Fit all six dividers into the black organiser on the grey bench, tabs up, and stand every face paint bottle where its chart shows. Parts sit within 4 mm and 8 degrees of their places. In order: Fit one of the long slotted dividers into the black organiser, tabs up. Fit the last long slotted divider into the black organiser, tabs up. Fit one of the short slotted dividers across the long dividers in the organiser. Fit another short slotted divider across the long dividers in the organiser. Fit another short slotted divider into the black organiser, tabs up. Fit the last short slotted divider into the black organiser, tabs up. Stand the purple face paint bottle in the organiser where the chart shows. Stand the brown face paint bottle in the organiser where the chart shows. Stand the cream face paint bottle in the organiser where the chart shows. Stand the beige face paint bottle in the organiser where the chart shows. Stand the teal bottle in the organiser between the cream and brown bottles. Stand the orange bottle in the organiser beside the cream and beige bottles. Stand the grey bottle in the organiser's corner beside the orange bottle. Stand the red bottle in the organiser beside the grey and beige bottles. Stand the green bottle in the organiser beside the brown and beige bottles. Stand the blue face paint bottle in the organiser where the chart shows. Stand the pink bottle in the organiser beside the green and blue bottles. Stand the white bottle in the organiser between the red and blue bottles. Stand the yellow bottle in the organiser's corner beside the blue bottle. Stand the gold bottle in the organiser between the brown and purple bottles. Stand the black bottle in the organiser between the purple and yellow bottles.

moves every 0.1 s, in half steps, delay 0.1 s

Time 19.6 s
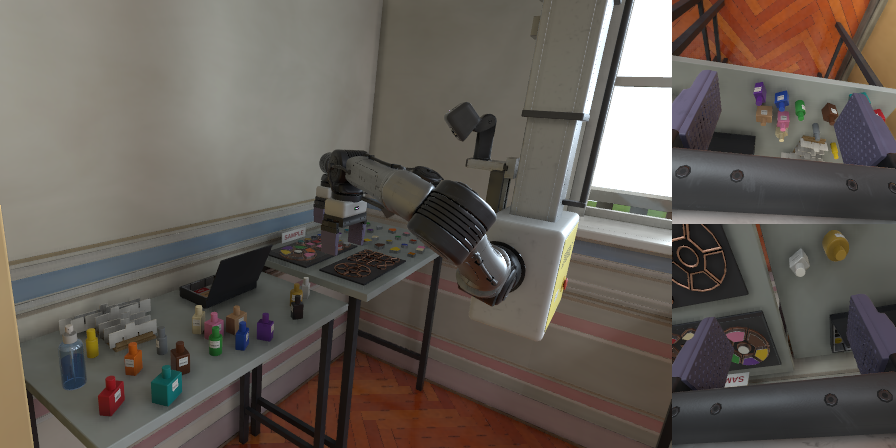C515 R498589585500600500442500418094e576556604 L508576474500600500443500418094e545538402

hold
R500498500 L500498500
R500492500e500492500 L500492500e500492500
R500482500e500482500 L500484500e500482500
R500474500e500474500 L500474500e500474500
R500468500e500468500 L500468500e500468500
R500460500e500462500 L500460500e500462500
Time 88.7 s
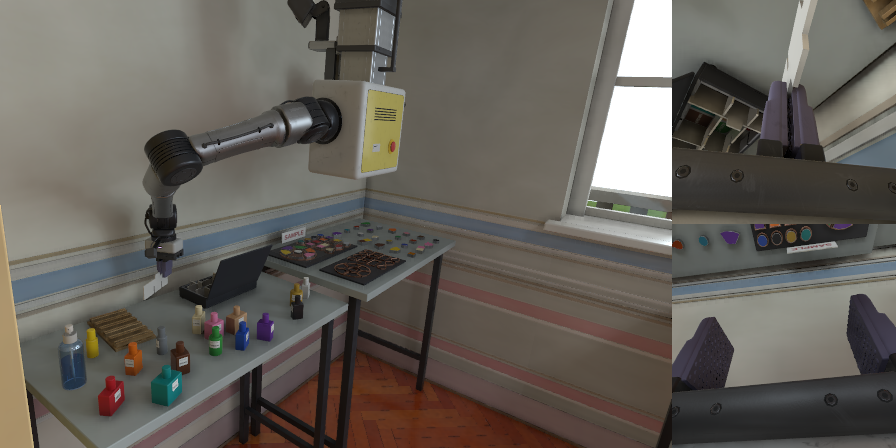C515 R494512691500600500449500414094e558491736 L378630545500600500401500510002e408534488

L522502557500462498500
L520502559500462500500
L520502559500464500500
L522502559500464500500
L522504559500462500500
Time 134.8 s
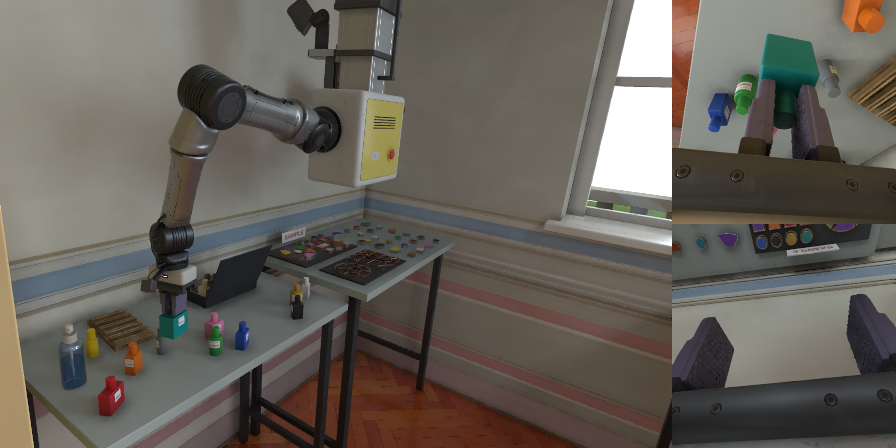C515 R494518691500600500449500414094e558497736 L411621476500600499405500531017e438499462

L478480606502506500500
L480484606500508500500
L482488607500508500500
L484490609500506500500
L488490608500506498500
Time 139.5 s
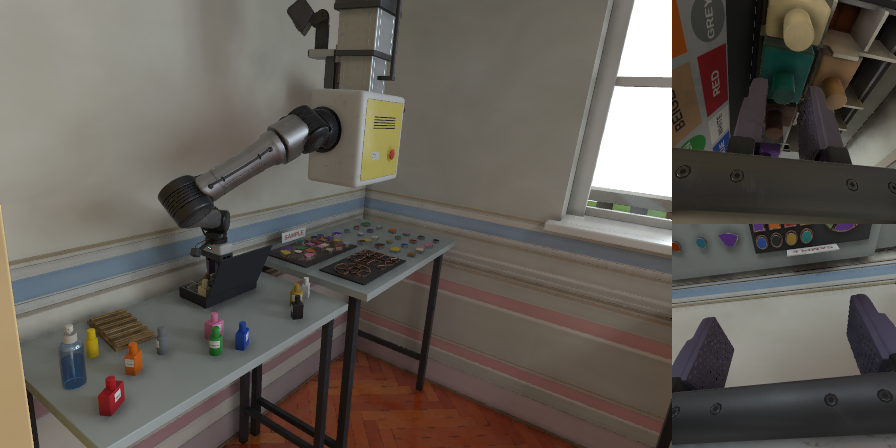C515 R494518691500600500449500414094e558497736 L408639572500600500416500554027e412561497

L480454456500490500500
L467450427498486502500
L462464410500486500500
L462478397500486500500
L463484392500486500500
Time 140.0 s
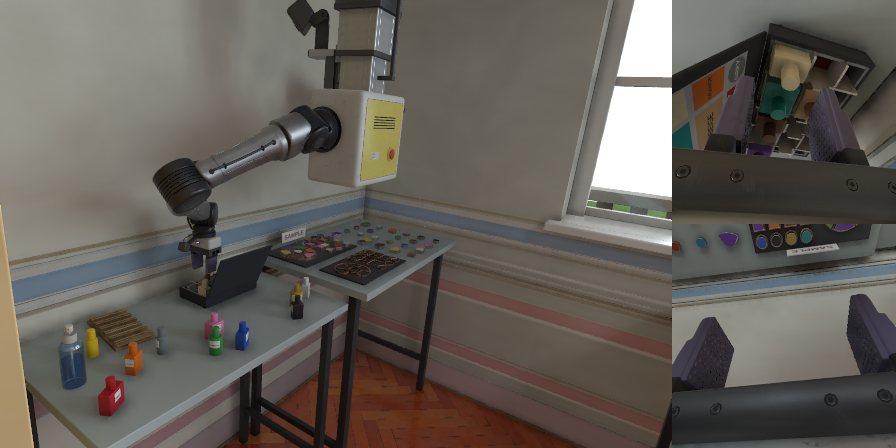C515 R494518691500600500449500414094e558497736 L402629556500600500411500545050e414549486

L471490391500484500500
L478496390500484500500
L482502387500486500500
L487504386500486500500
L488506386500484500500
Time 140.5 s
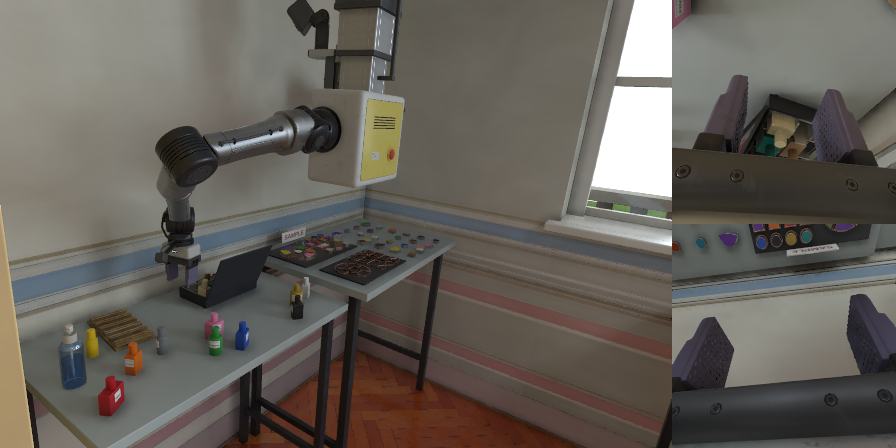C515 R494518691500600500449500414094e558497736 L395628527500600500406500533054e422530472

L488506386500484500500
L488506388500486500500
L488508386498486500500
L486510388500484500500
L484512389500484500500
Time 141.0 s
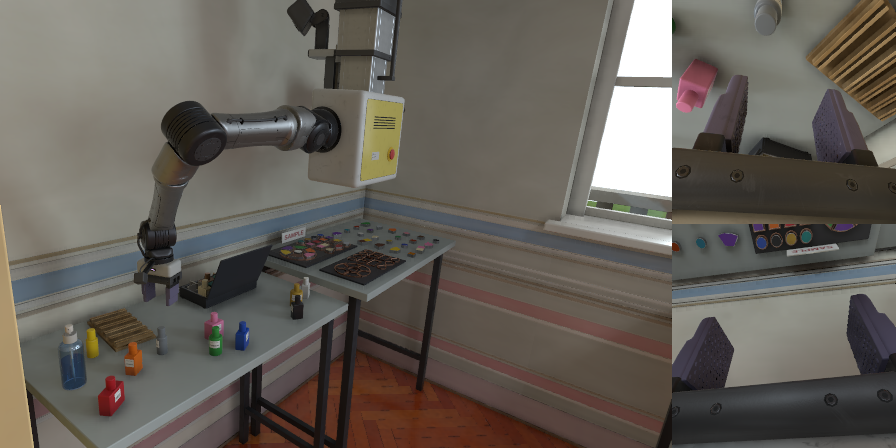C515 R494518691500600500449500414094e558497736 L392630497500600500402500520054e427518466

L486518390500486500500
L485526394500486500500
L489538415498486500500
L490546441500488500500
L497534473500494500500
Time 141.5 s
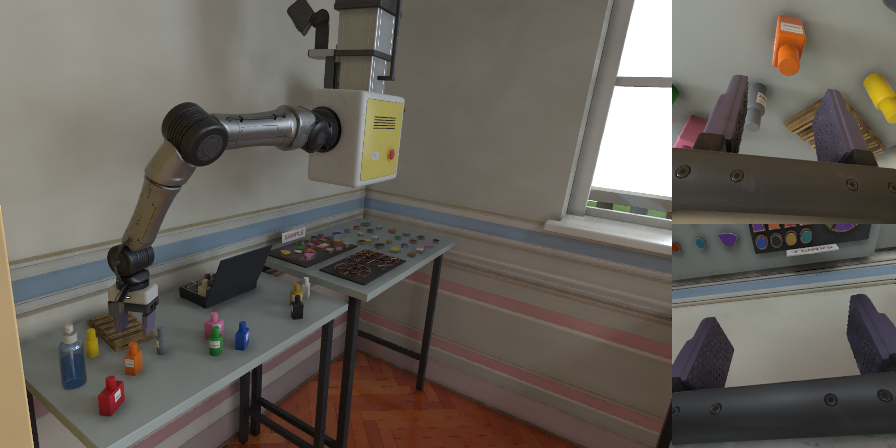C515 R494518691500600500449500414094e558497736 L389637471500600500400500506054e428518466

hold
L500500500
L500500500
hold
L500504500500500500460
L500522502500502500460
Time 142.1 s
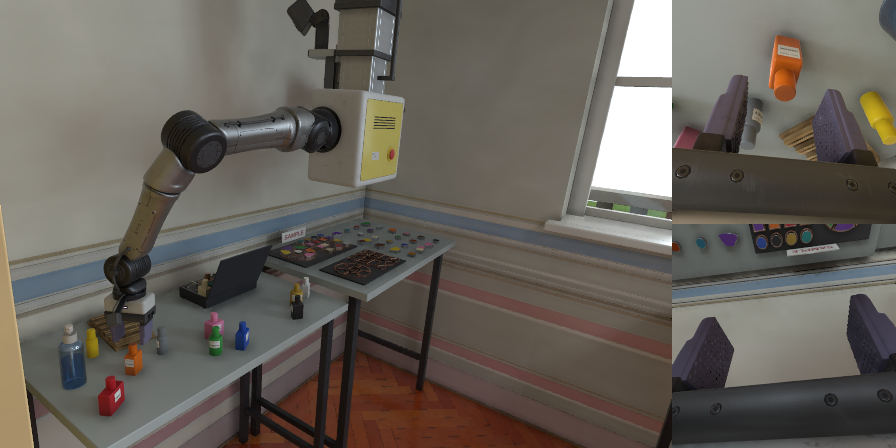C515 R494518691500600500449500414094e558497736 L388640468500600500400500505054e427522467

L499540504500502500460
L499540504
L500528502500500500460
L498514500500500500461
hold
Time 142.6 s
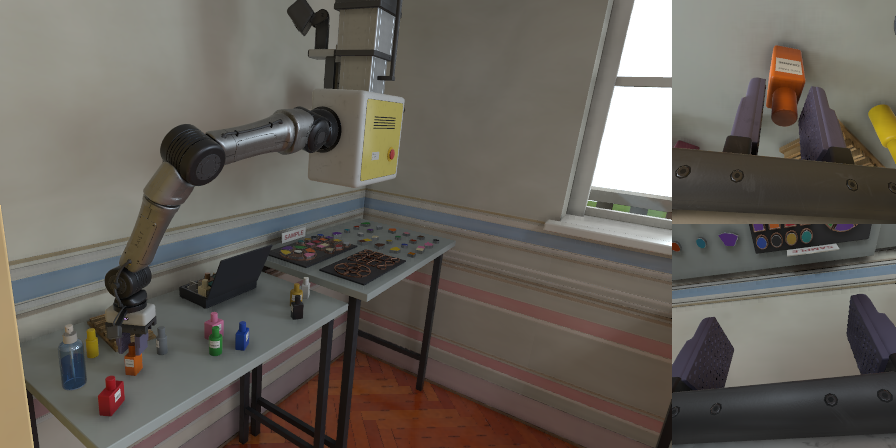C515 R494518691500600500449500414094e558497736 L388648469500600500400500506026e426529468

hold
hold
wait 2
L499468508500492500500
L498436520500484500500
L497420538500478500500
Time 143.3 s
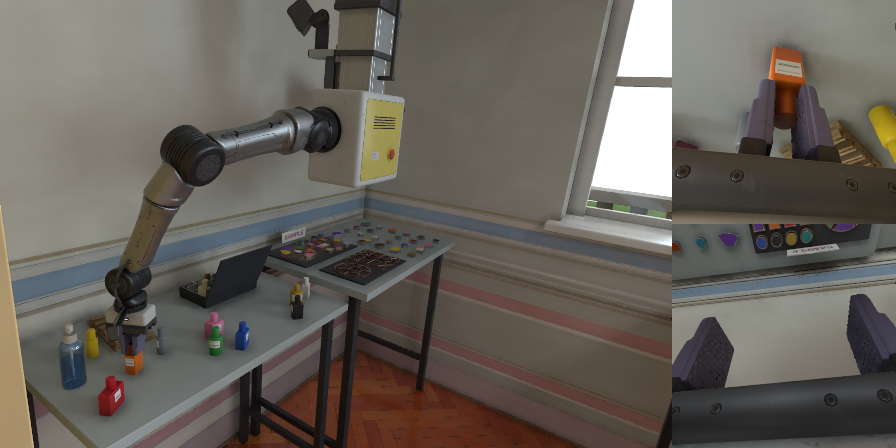C515 R495518691500600500449500414094e558497736 L388646470500600500400500504017e426527468

L497422560500474500500
L500432579500472500500
L500442587500472500500
L503456594500472498500
L504466598502472498500
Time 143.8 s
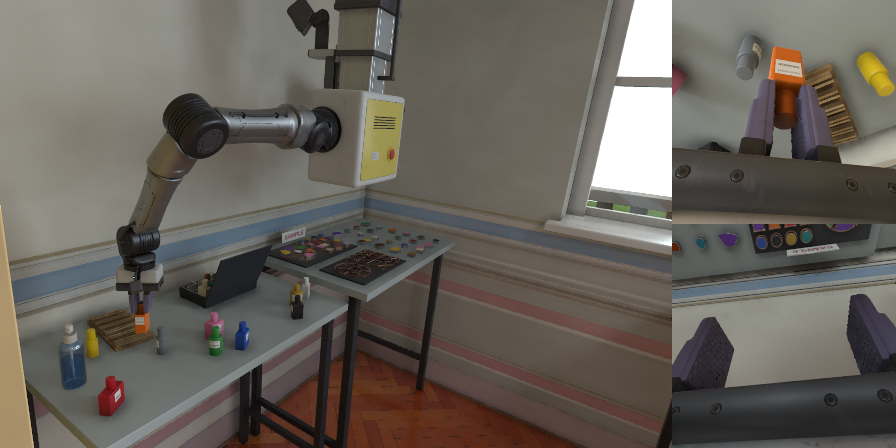C515 R494518691500600500449500414094e558497736 L387627486500600499402499481017e429513465

L507478603502472500500
L509488603500472500500
L511496606500472500500
L511498608500472500500
L509500605502472500500
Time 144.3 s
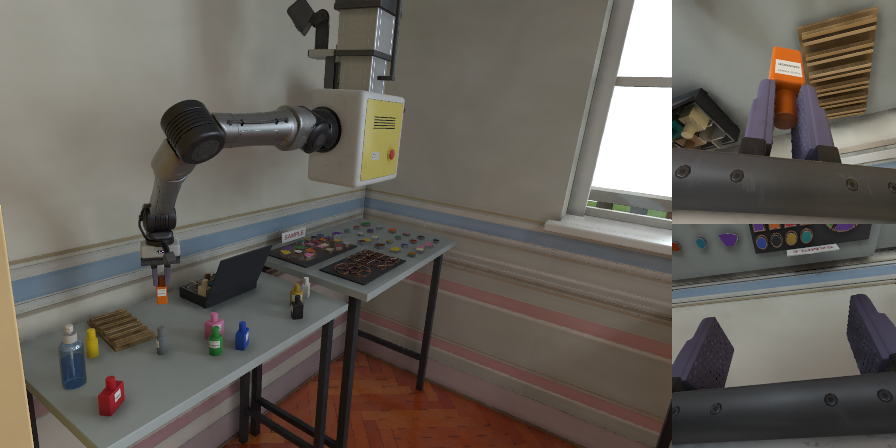C515 R494518691500600500449500414094e558497736 L389621513500600500410500457017e426518467

L507500605502472500500e468556531
L509500605500472498500
L507500607500472500500
L507504605500472500500
L507506605502474500500
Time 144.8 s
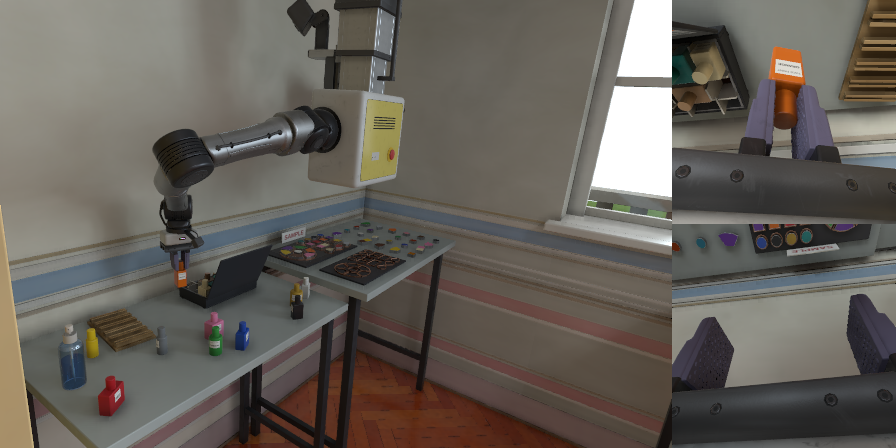C515 R494518691500600500449500414094e558497736 L391621541500600500424500436017e418534475

L505514605500474500500
L505526596500474500500
L503540574500476500500
L501548547500480500500
L502536521500488500500
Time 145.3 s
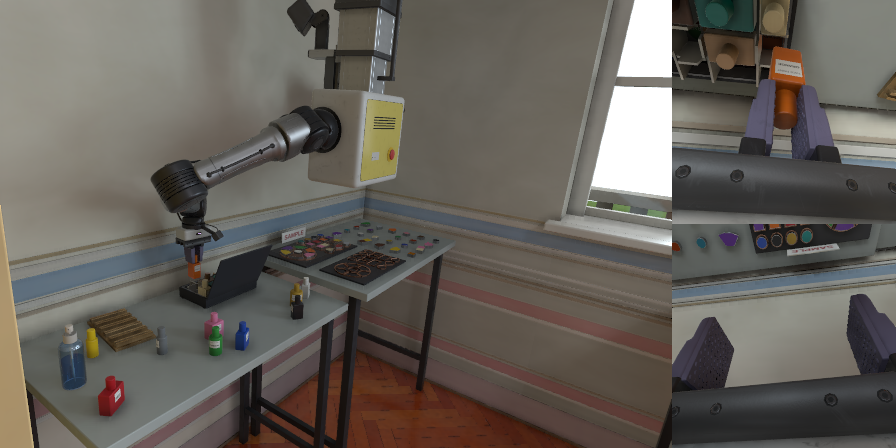C515 R494518691500600500449500414094e558497736 L393627566500600500441500419017e410552491

hold
hold
hold
L500518500
L500536500
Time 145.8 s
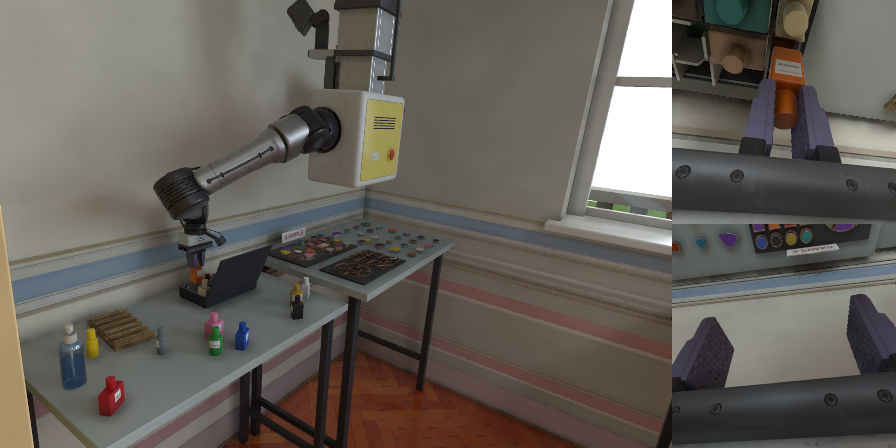C515 R494518691500600500449500414094e558497736 L393631569500600500445500416017e410555494

L500554500
L500562500
L502554500
L500534500
L498516500
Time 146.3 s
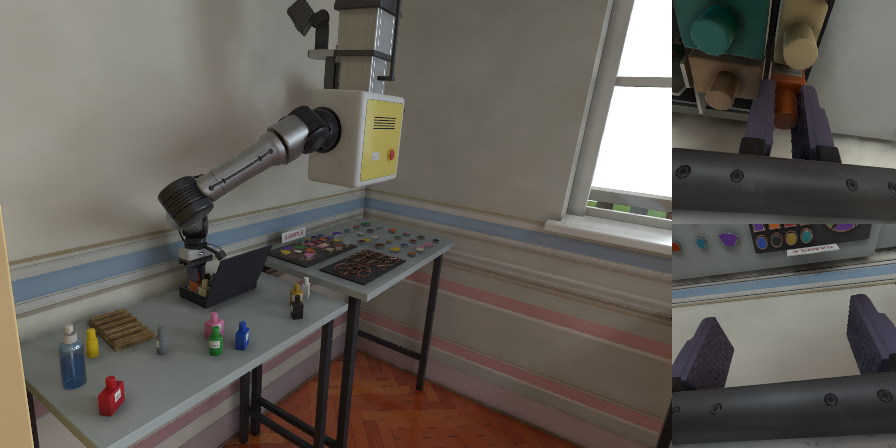C515 R494518691500600500449500414094e558497736 L393644569500600500445500416017e411562498

hold
hold
L500502500500498500511
hold
hold
hold
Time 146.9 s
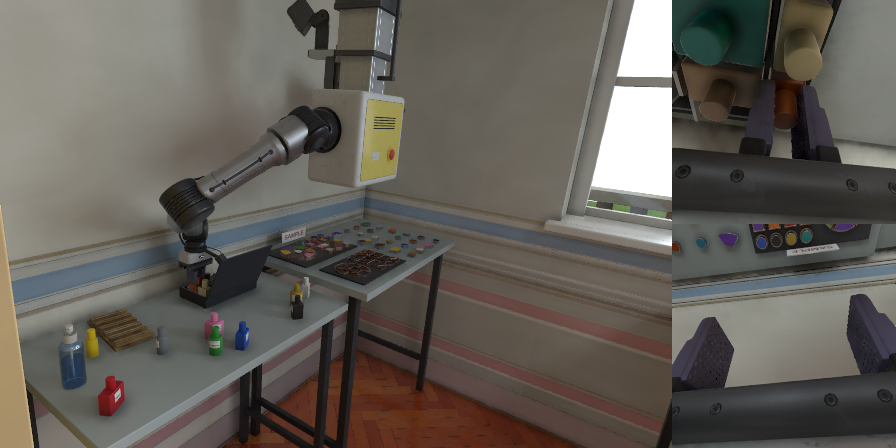C515 R494518691500600500449500414094e558497736 L393646569500600500446500416020e412563499

L500494500
L500474500
L500454500
L500464500
hold
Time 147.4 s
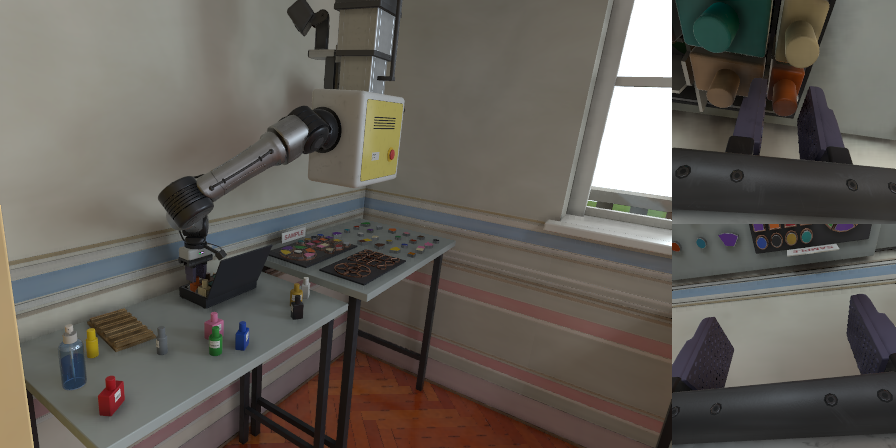C515 R494518691500600500449500414094e558497736 L393641569500600500446500416028e411561497

L500500500
hold
hold
hold
L502478480500494500527
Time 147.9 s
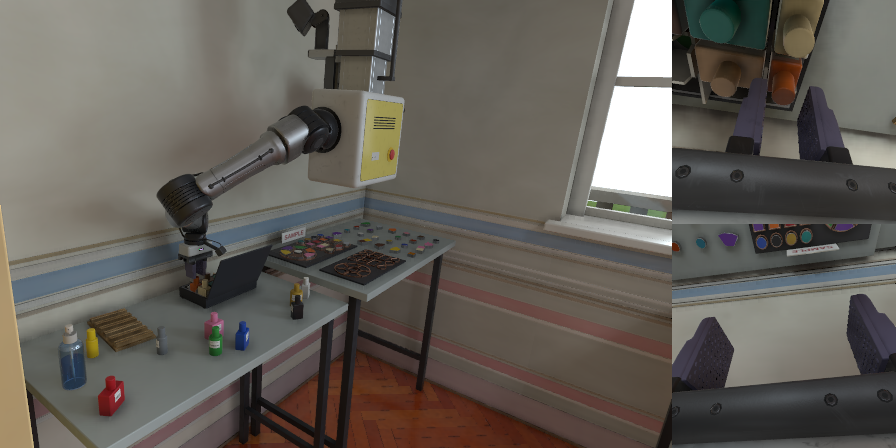C515 R494518691500600500449500414094e558497736 L393640569500600500446500416028e411560497

L502456454500486500500
L502456421500480500500
L504470403500476498500
L505482395500476498500
L505488393500476500500
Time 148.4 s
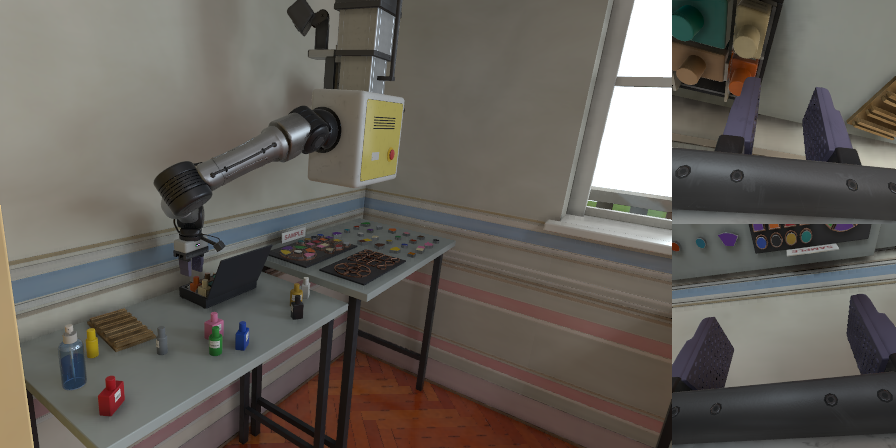C515 R494518691500600500449500414094e558497736 L393632554500600500457500410041e415549485

L506492391500476500500
L506496391500476500500
L504500391500476500500
L503502393500476500500
L503506393500476500500
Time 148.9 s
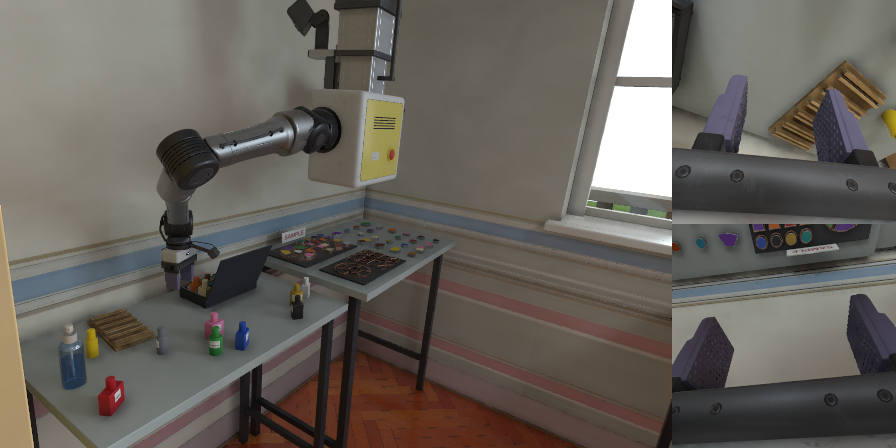C515 R494518691500600500449500414094e558497736 L395630526500600500478500402055e423530471

L504510391500476500500
L505518393498476500500
L504526399498476500500
L505538420500478500500
L502544443500482500500
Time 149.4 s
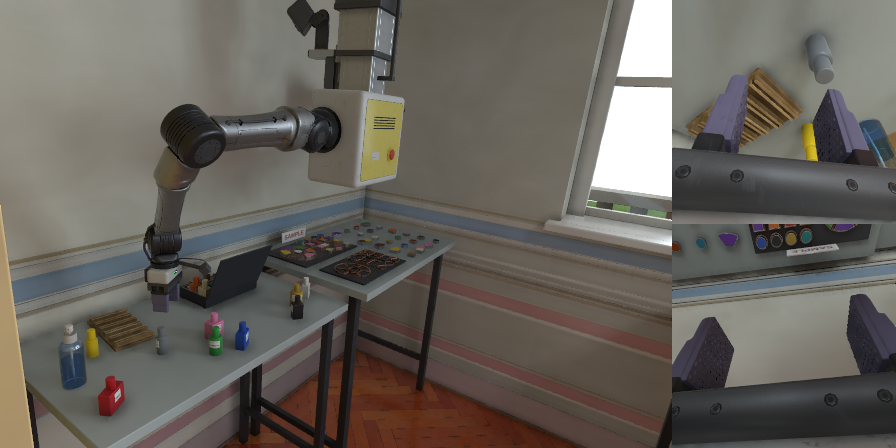C515 R494518691500600500449500414094e558497736 L396634498500600500500500400055e427519466

L503532474
L499512492
L498500500500500500500
L500500500
hold
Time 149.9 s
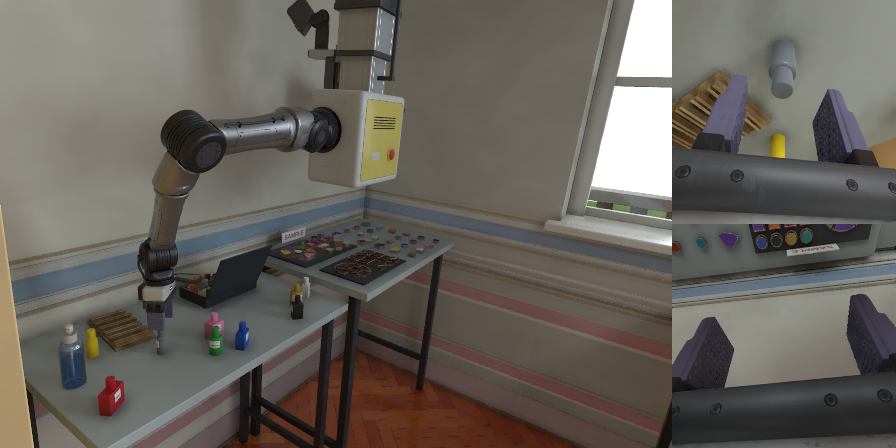C515 R494518691500600500449500414094e558497736 L396640490500600500508500400055e427522467

hold
hold
L500522502500500500460
L498540502500500500460
L500542502500500500460
L500528500
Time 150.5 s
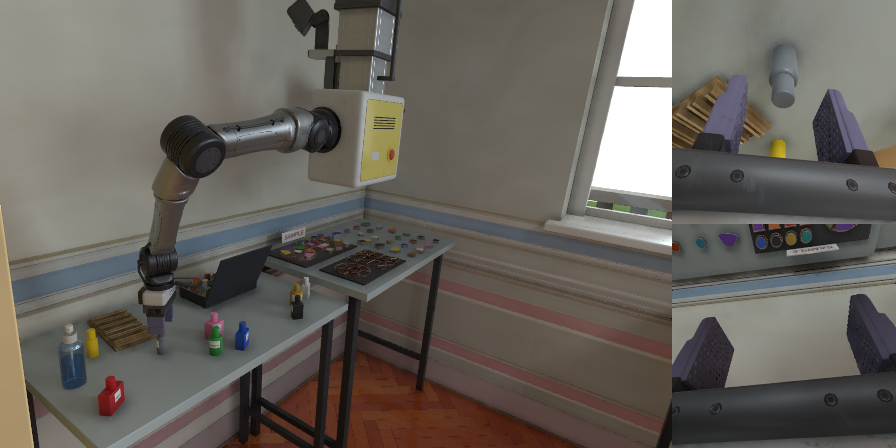C515 R494518691500600500449500414094e558497736 L396644490500600500508500400055e426526468

L500512498500500500460
L500504500500500500462
hold
hold
hold
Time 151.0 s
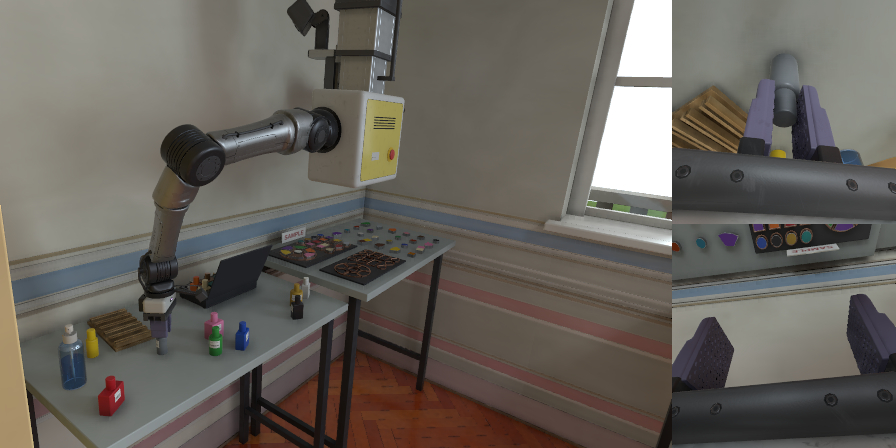C515 R494518691500600500449500414094e558497736 L396648490500600500508500400018e426529468

hold
L498468512500490500500
L497436528500482500500
L491418547500476500500
L490418565500472500500
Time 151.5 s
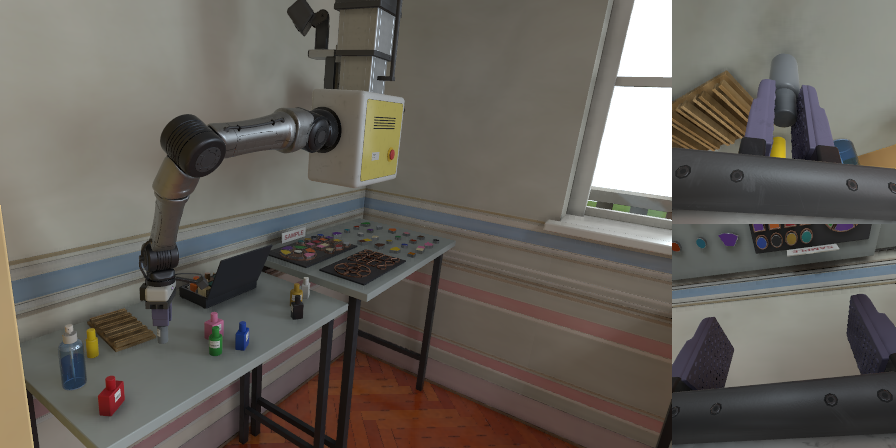C515 R494518691500600500449500414094e558497736 L396639494500600500517500401017e427524467

L487428581500470500500
L481440590500472498500
L478458600500472498500
L476474607500472500500
L478488610502470500500
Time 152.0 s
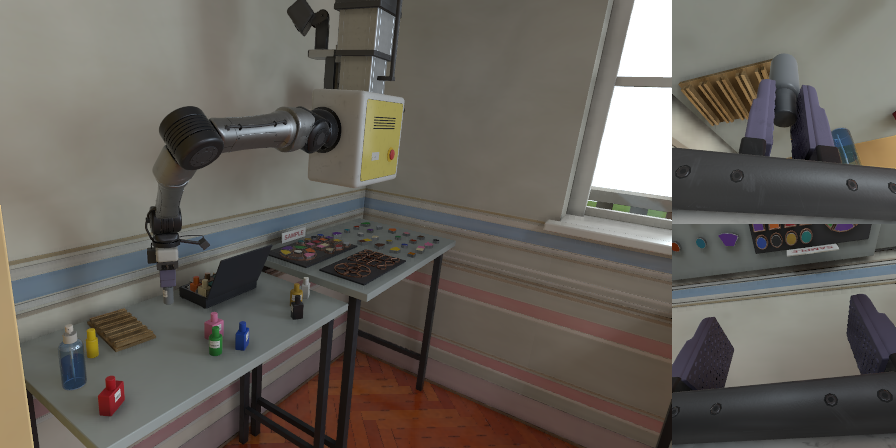C515 R494518691500600500449500414094e558497736 L391623517500600500542499409017e426520468

L478496610502470500500e464566538
L484502611500472500500e463572546
L485504613500472502500e462574554
L492508610500472500500
L492510610500472500500
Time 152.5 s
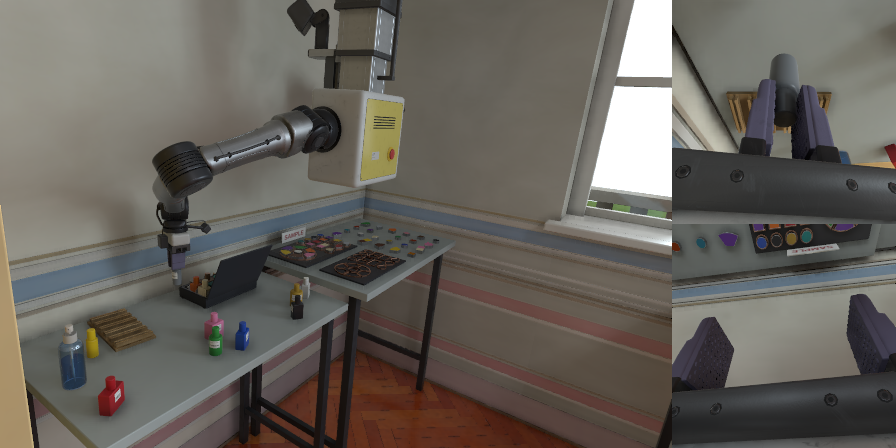C515 R494518691500600500449500414094e558497736 L386623546500600500565500424017e417539478

L494518611500470500500
L497528605500472500500
L499542581502476500500
L500548553502480500500
L502534525500488500500
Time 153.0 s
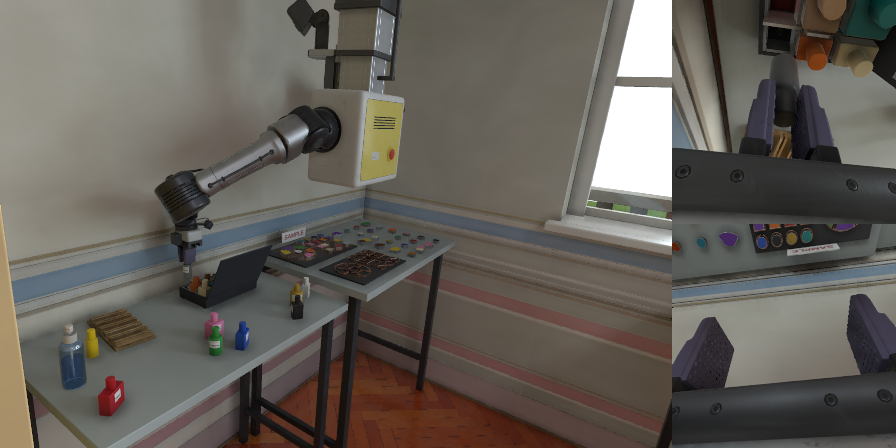C515 R494518691500600500449500414094e558497736 L385630572500600500581500442017e410558497

L501514508
hold
hold
hold
hold
L500514500
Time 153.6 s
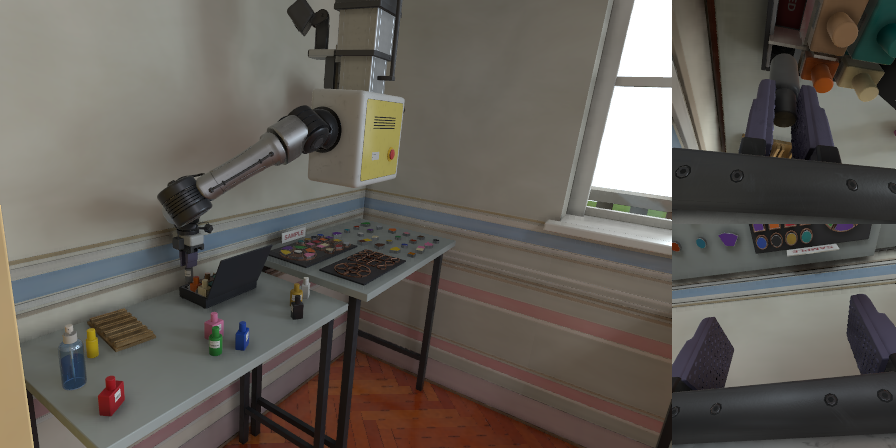C515 R494518691500600500449500414094e558497736 L385633574500600500583500444017e410561500

L502530500
L502546500
L500552500500498502500
L500544500
L502530500500500500500
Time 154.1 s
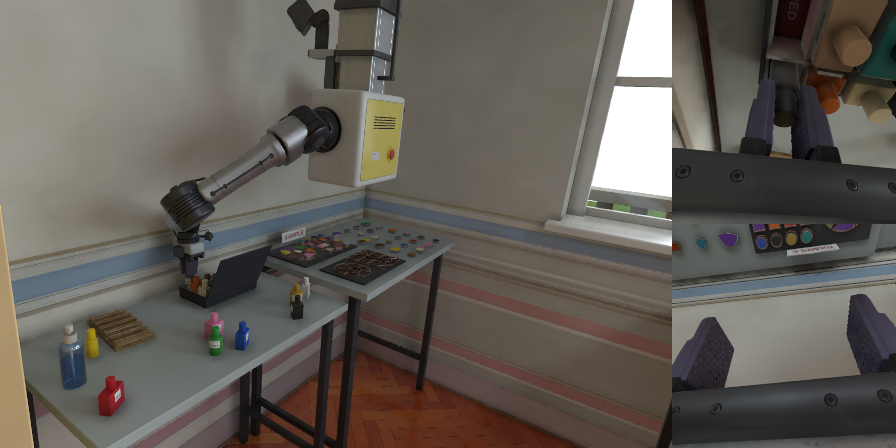C515 R494518691500600500449500414094e558497736 L385642574500600500583500445017e411565502

L498514500
hold
hold
hold
L500502500500500500510
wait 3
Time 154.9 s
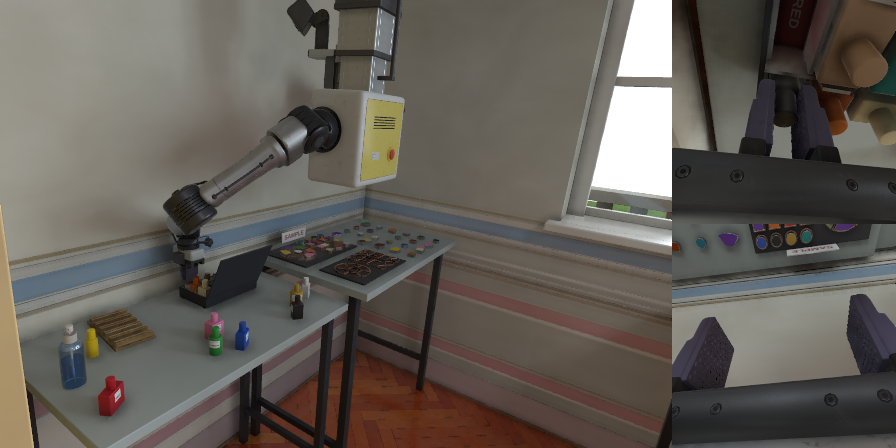C515 R494518691500600500449500414094e558497736 L385646574500600500583500445017e412567504

hold
hold
L500486500
L500460500
L500456500e490476488
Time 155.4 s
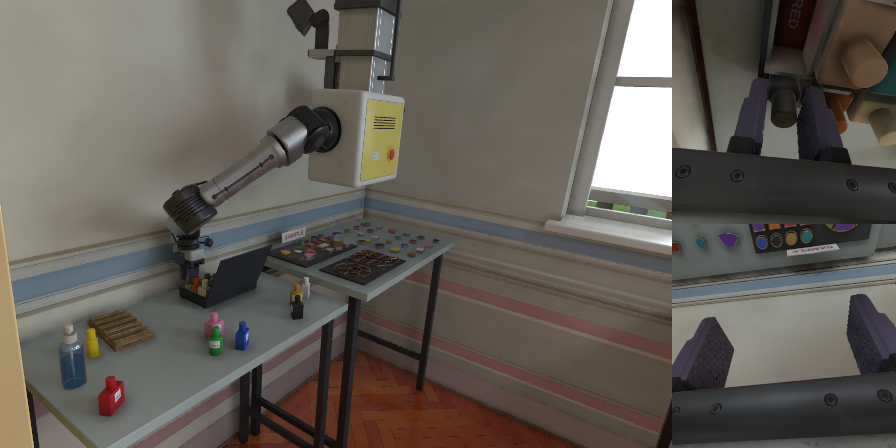C515 R494518691500600500449500414094e558497736 L385645574500600500583500445027e412567503

L498476500
hold
L502500500
hold
hold
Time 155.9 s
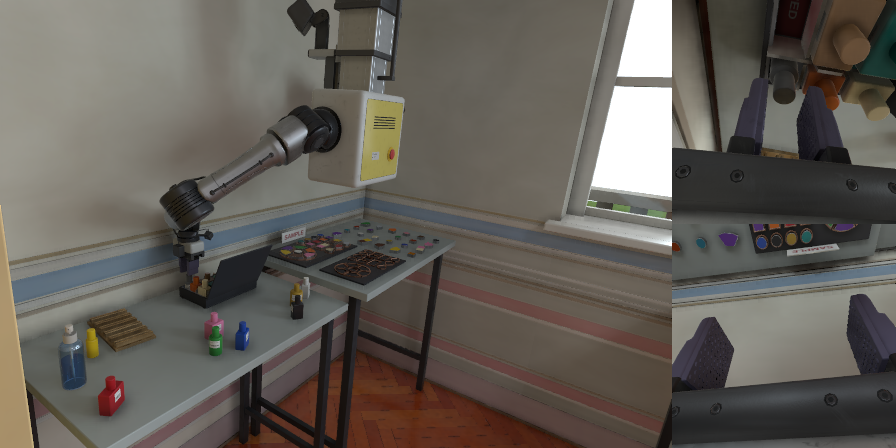C515 R494518691500600500449500414094e558497736 L385640574500600500583500445027e410564502

L500480476500506500528
L501462449500514500500
L501460417500518500500
L504472403500522500500
L505482393500522500500
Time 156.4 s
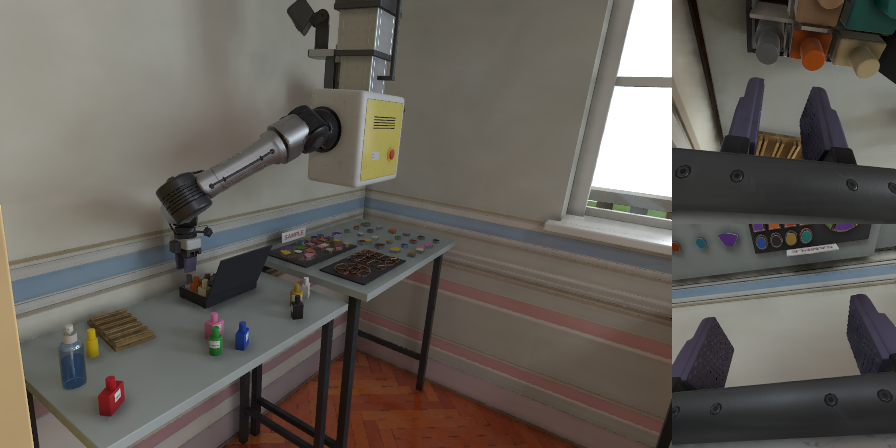C515 R494518691500600500449500414094e558497736 L385634564500600500579500438037e412557493

L505488393500522500500
L504492391500522500500
L506494391500522498500
L504496391500522500500
L504498391500522500500
